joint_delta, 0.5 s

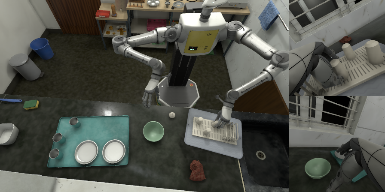R joints 32 87 -22 129 -141 79 -77, 578 -393 223, 49 10 -87, 67 -68 29, 104, tips 9 -10 133, 25 112 135, 6 113 135, -11 113 131. L joints 87 47 -102 101 -163 38 -71, 695 64 51, 28 -26 -92, -91 25 -35, 33, tips 14 -22 134, 26 -72 136, 6 -71 135, -11 -47 60. Torso joints 701. Base. Camera 1081 -471 1137, -52 2 -86, 5 100 -1

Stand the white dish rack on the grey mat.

R500501500500501500500500t500500500i500500500m500500500r500500500 L497500501501497500501506t500504500i499496500m500496500r501500500 B500500500
